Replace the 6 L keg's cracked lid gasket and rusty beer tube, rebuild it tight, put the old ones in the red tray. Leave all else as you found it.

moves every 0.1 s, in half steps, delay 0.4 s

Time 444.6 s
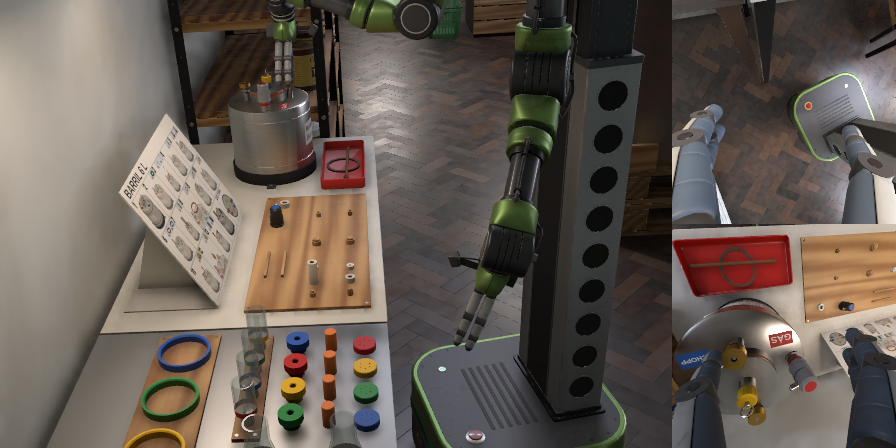C528 R464652730498597474495474404126t500422644i512574647m488574647e546612706 L556717556474594522536488593126t500575645i512426647m488426647e589614590

R448498491t500505502
R443498510
R449500528
R476502539t500496498
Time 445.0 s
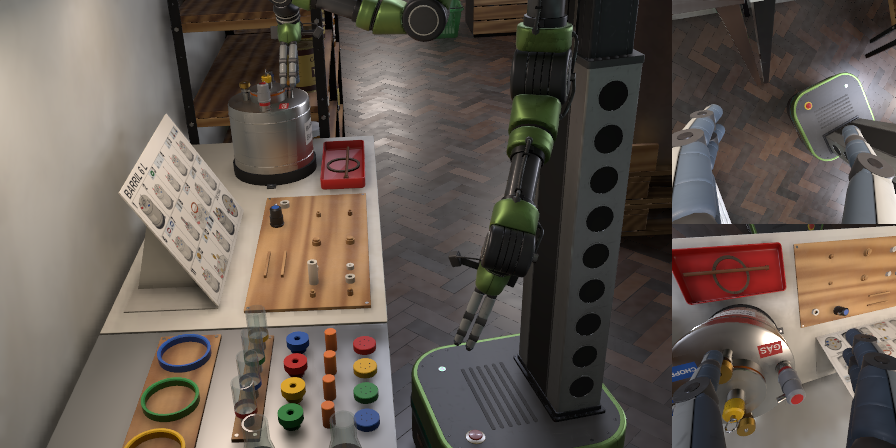C528 R466652724499597474493474404126t500424645i512574647m488574647e547612705 L556717555474594522536488593126t500575645i512426647m488426647e589614590

R500500544t500493497
R527498537t500493497
R544496525t500493498
R556498507t500493498
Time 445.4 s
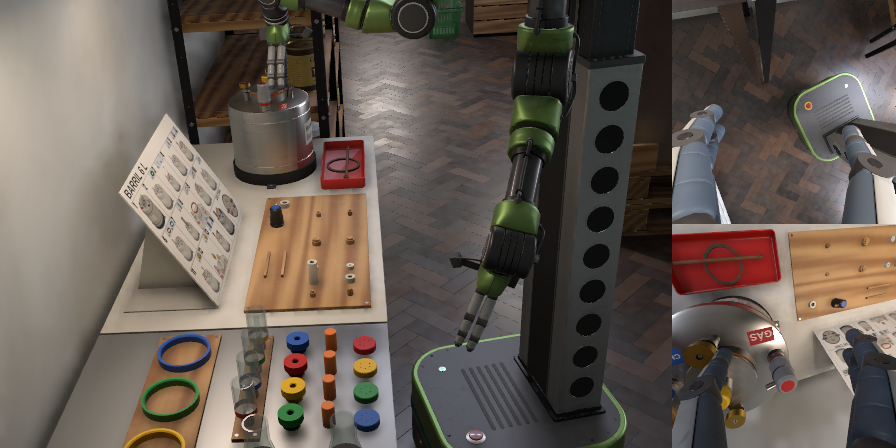C528 R459652723499597474493474404124t500432648i512574647m488574647e541610705 L556717555474594522535488593126t500575645i512426647m488426647e589614590

R559500491t500497499
R543500473t500502501
R525500463t500504502
R499500460t500504502
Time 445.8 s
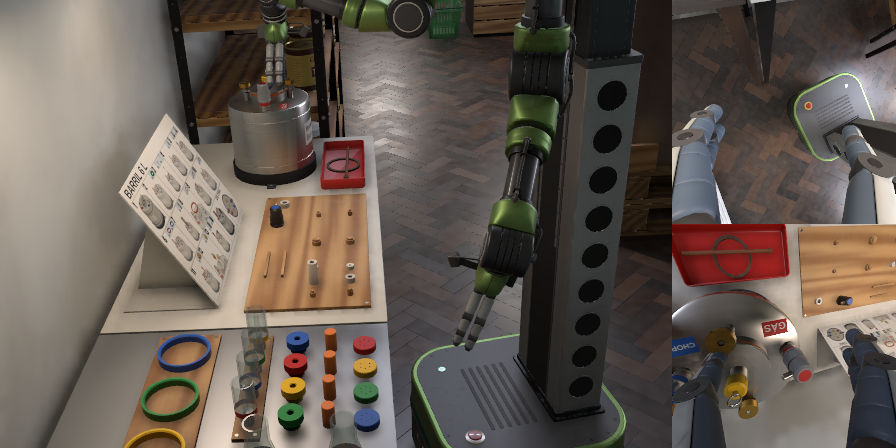C528 R460652730498596474496473404126t500422644i512574647m488574647e544611707 L556717556474594522535488593126t500575645i512426647m488426647e589614590

R478500467t500505502
R461500478t500505502
R449498492t500505502
R443498510t500504502
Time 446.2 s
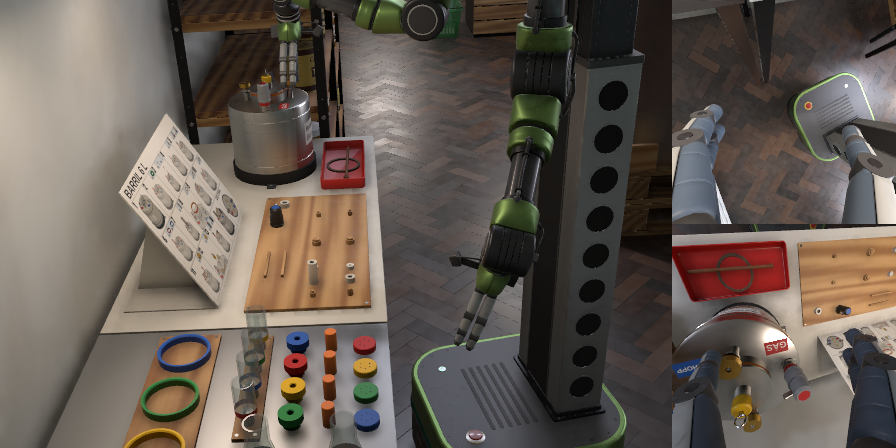C528 R467652726498597474495474404126t500421644i512574647m488574647e549612705 L556717555474594522536488593126t500575645i512426647m488426647e589614590

R443500529t500501500
R469502542t500496498
R497500544t500493497
R525498539t500491496
